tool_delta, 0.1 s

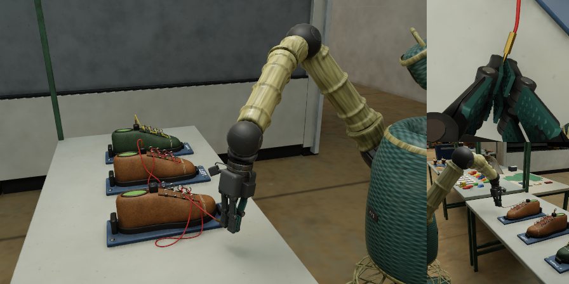R 36 527 810, -16 98 -8, 74 17 65, 3. Camera 1426, 0 35 94, 100 1 0

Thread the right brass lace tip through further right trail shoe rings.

R479530522492496482497
